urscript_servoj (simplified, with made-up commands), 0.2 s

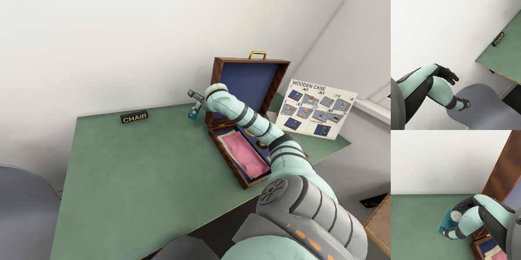R joints 23 69 4 122 74 -108 131, 528 -408 138, 37 24 -90, 53 -85 -1, 41, tips 13 11 105, 18 63 105, 4 65 105. L joints 40 63 17 131 106 -111 61, 482 283 261, 25 -9 -96, -91 33 -26, 49, tips 12 -8 105, 18 -70 105, 3 -70 105. Torso joints 153. Base. Head -41 35. Camera 189 -58 505, 46 -53 -71, -63 -76 16
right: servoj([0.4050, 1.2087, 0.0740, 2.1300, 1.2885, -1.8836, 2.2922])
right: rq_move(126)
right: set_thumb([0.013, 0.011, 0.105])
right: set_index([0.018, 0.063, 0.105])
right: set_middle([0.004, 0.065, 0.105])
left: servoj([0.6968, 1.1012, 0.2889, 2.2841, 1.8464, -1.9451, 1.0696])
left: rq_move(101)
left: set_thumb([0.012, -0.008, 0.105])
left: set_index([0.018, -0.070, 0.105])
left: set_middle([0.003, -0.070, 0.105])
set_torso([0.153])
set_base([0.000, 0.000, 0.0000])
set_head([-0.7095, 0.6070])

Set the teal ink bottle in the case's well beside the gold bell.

right: servoj([0.1191, 1.2046, 0.3468, 2.2620, 1.3653, -1.7655, 2.0896])
right: rq_move(172)
right: set_thumb([0.015, 0.033, 0.101])
right: set_index([0.017, 0.050, 0.103])
right: set_middle([0.003, 0.057, 0.103])
left: servoj([0.6989, 1.1015, 0.2866, 2.2826, 1.8452, -1.9455, 1.0697])
left: rq_move(102)
left: set_thumb([0.013, -0.008, 0.105])
set_base([0.000, 0.000, 0.0005])
